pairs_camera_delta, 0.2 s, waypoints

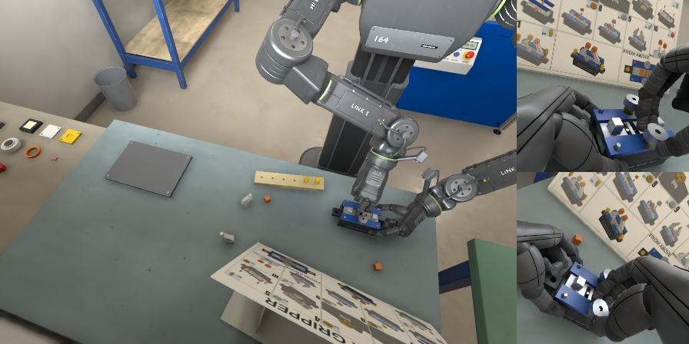R 273 79 678, 3 53 85, -45 77 -46, 15, tips 12 26 104, 20 52 105, 5 53 105, -8 35 47, -18 35 43. L 299 125 686, -80 8 60, 31 -80 51, 35, tips 13 -7 104, 13 -72 105, 5 -37 53, -8 -36 47, -18 -35 43. Base. Camera 677, -1 -54 -84

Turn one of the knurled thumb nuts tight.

R: position x=+0 y=+2 z=-1 rotation rx=+0.0 ry=+13.0 rz=+21.6 grip=-14 thumb thumb_x=+3 thumb_y=+10 thumb_z=-3 index index_x=-1 index_y=-4 index_z=-1 middle middle_x=+0 middle_y=-4 middle_z=-1 ring ring_x=+0 ring_y=+0 ring_z=+0 little little_x=+0 little_y=+1 little_z=+0 | L: position x=+1 y=+0 z=-1 rotation rx=-0.1 ry=+0.0 rz=-0.2 grip=-16 thumb thumb_x=+1 thumb_y=-14 thumb_z=-1 index index_x=+1 index_y=+14 index_z=-1 middle middle_x=+0 middle_y=+0 middle_z=+0 ring ring_x=-1 ring_y=+0 ring_z=+0 little little_x=+1 little_y=+0 little_z=+1 | base forward=+0 left=+0 turn_left=+0.0
